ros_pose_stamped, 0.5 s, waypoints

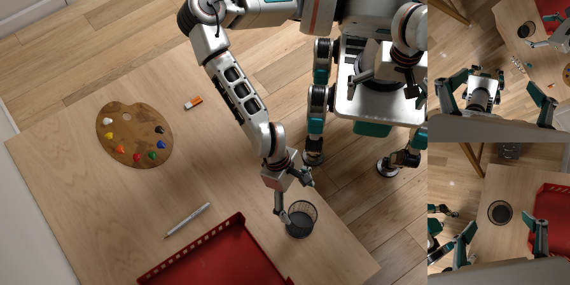R 666 -247 151, 16 37 -91, 92 -39 0, 116. L 486 -92 409, 0 0 -100, 0 -100 0, 144. Camera 1193 -319 1442, -45 -12 -88, -19 98 -4
right_pose: {position: {x: 0.6655, y: -0.2465, z: 0.1514}, orientation: {x: -0.814, y: -0.542, z: -0.173, w: 0.115}}
right_gripper: {position: 0.1157}
left_pose: {position: {x: 0.4862, y: -0.0924, z: 0.4086}, orientation: {x: 1.000, y: 0.001, z: 0.001, w: 0.000}}
left_gripper: {position: 0.1440}

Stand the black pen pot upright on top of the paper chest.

right_pose: {position: {x: 0.6770, y: -0.2260, z: 0.0876}, orientation: {x: -0.816, y: -0.539, z: -0.175, w: 0.116}}
right_gripper: {position: 0.1038}
left_pose: {position: {x: 0.4864, y: -0.0924, z: 0.4082}, orientation: {x: 1.000, y: 0.001, z: 0.000, w: 0.000}}
